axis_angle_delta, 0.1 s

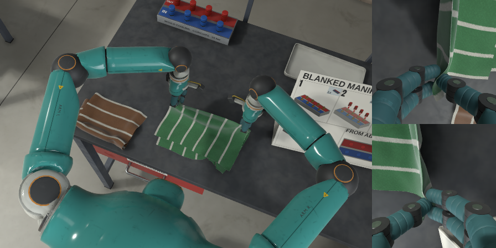R 514 -144 102, 2 0 -100, 100 0 2, 0, tips 0 -11 144, 12 -1 146, -12 -1 145. L 511 100 100, 1 -1 -100, -100 1 -1, 0, tips 0 11 144, 12 -1 146, -12 -3 146. Base. Camera -34 -97 1119, 41 12 -90, 37 -93 4

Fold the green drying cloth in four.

right position: 1.9 0.0 -2.0; rotation: 0.03 -0.96 0.27 0.3; thumb: 0.0 2.7 -1.6; index: 0.0 -2.0 -1.2; middle: 0.0 -1.9 -1.1
left position: 1.9 0.0 -2.0; rotation: 0.01 -0.95 -0.31 0.3; thumb: 0.0 -2.7 -1.6; index: 0.0 2.2 -1.3; middle: 0.0 2.1 -1.2
base: 0.0 0.0 0.0
